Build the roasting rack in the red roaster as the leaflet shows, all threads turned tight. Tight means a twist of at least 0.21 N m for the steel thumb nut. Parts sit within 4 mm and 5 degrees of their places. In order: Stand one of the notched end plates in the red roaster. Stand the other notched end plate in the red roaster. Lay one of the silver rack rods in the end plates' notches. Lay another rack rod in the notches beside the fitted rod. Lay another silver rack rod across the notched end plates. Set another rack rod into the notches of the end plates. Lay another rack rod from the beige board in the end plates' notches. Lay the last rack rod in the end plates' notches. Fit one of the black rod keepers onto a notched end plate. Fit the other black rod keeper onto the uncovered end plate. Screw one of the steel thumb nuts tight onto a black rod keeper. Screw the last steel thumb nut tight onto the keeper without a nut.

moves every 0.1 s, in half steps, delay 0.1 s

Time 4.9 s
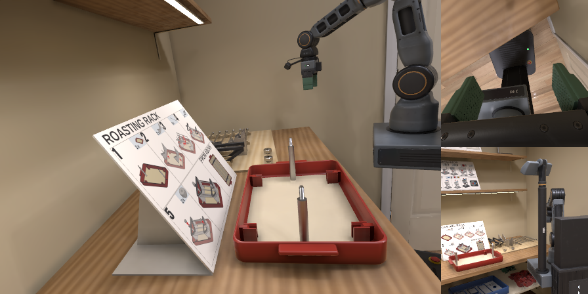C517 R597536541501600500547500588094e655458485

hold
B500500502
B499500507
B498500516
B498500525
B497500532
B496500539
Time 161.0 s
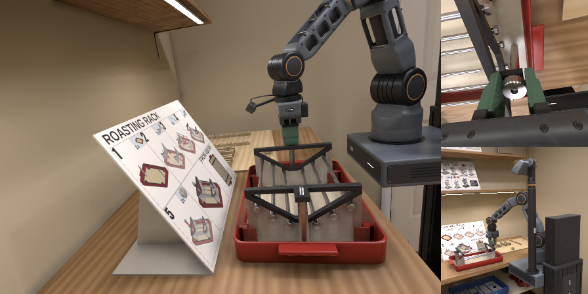C517 R542558421500600500526499597029e610463447

R500498500500616500500
R500498500500618500500
R500500500500620500500
R500500500500618500500
R500500500500618500500
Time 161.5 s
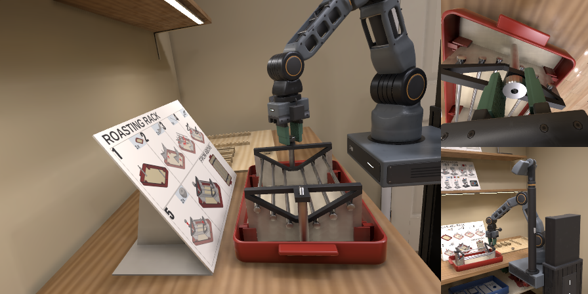C517 R542558421500600500596499526029e610463447

R500500500500612500500
R500500500500572500500
hold
hold
hold
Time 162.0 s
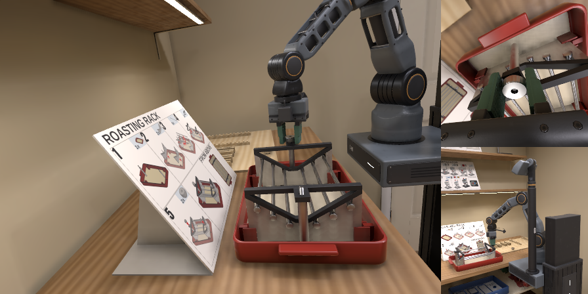C517 R542558421500600500590500456030e610463447

R500500500500502500527
hold
hold
hold
hold
hold
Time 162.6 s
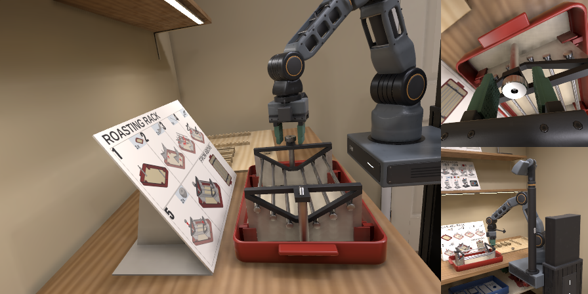C517 R542558421500600500589500455052e610463447

hold
hold
R500490500
R500474500500498500500
R500460506500492500500
R499454518500482500500
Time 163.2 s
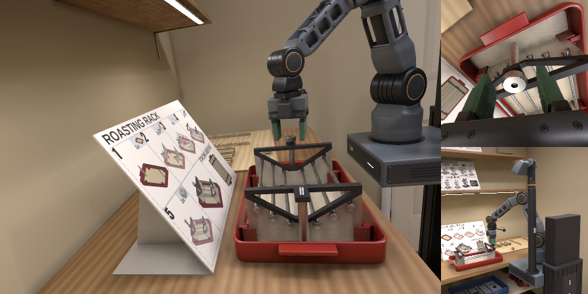C517 R542554421500600500590500456057e611463447

R495462530500472500500
R494478537500464500500
R494492539500462500500
R496498538500462500500
R497502540500462500500
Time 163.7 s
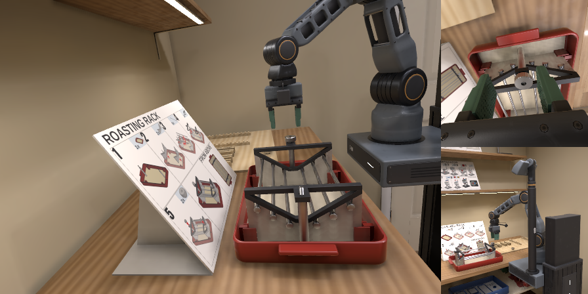C517 R541548430500600500599500483057e615461451

R495506541502462499500
R494510539502462499500
R494512539500462500500
R495512541500462500500
R495512541500462500500
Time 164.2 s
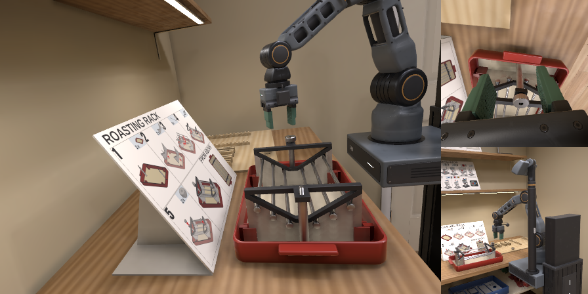C517 R540550440500600500598500517057e614461453

R494514539501462502500
R496516538501464502500
R496516538500464500500
R494516539502462499500
R494518539502462499500
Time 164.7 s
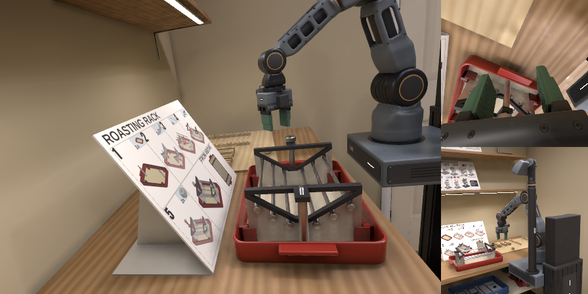C517 R538554450500600500587500549057e613461455

R496518538500462500500
R497518540500462500500
R495520541500462500500
R494522539500462500500
R494522539501462502500
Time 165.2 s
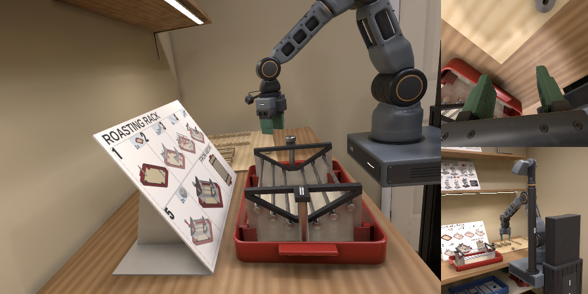C517 R537559461501600500565500576057e609462458

R494522539501462502500
R496522538502462499500
R494522539502462499500
R494524539500462500500
R496526538500462500500
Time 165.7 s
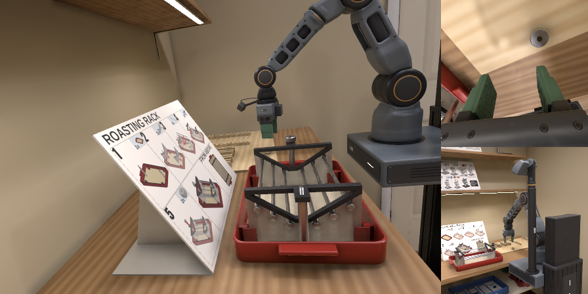C517 R536565471500600500535500594057e605464461

R497530540500464500500
R496530538500464500500
R495532536500464500500
R495530530501470502500
R498526520501480502500
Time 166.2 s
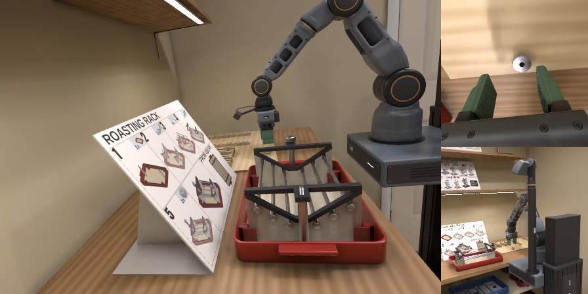C517 R535573481501600499503501600057e599467466

R499518513500490500500
R500510504502496499500
hold
hold
hold
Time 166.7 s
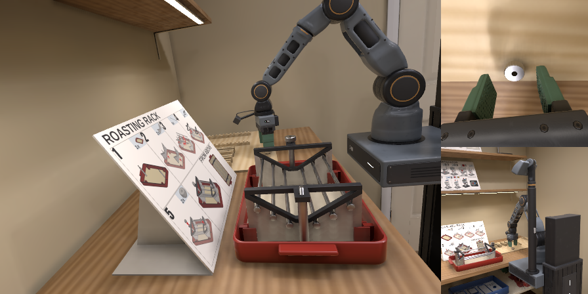C517 R535576483500600500496500600057e596469467

R500516500
R500534500
R500542500
R500536500
R502522499
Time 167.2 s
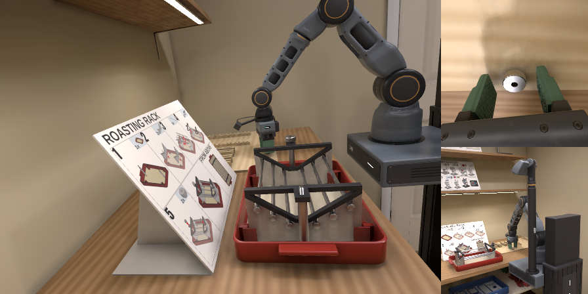C517 R535582483500600500496500600057e593471468

hold
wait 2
R500500500500500500460
R500500500500500500460
R500500500500500500460
R500500500500500500460
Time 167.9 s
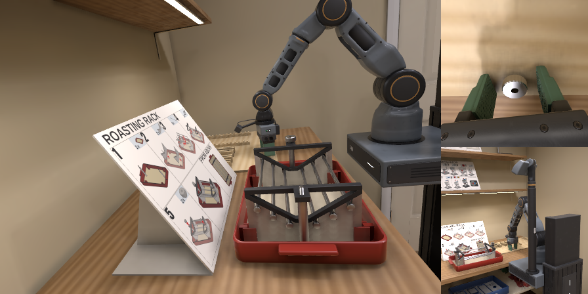C517 R535584483500600500496500600054e592472468

R500500500500500500460
R500500500500500500464
hold
hold
R499490498500498500500
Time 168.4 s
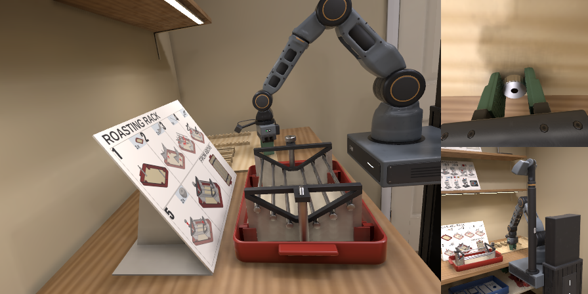C517 R535584483500600500496500600029e592472468

R498474496500496500500
R496460484500488500500
R494454470500478500500
R491456458499468498500
R489460453500464500500
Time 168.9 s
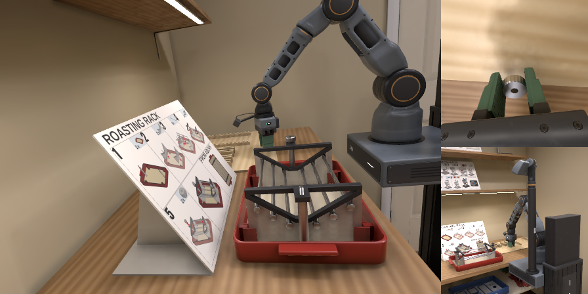C517 R534576478500600500484500599029e595470466

R488466451500462500500
R490470450500462500500
R491474452499462498500
R489476453500462500500
R491476452498462501500
